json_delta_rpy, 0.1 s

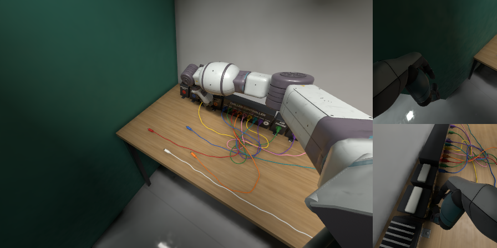R 821 -485 41, 49 -19 -85, -83 -41 -38, 1, tips 23 43 133, 27 73 136, 9 56 79. L 539 419 440, -14 -17 -98, -97 -20 17, 6, tips 24 -40 133, 26 -77 135, 9 -54 93. Base. Head -27 47. Camera 182 -36 654, 61 -31 -73, -45 -89 0

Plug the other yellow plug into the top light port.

{"right": {"position": {"x": -5.3, "y": 5.9, "z": 11.5}, "grip": 0.06, "thumb": {"thumb_x": 1.0, "thumb_y": -0.8, "thumb_z": 0.6}, "middle": {"middle_x": 0.0, "middle_y": -1.6, "middle_z": 5.3}}}
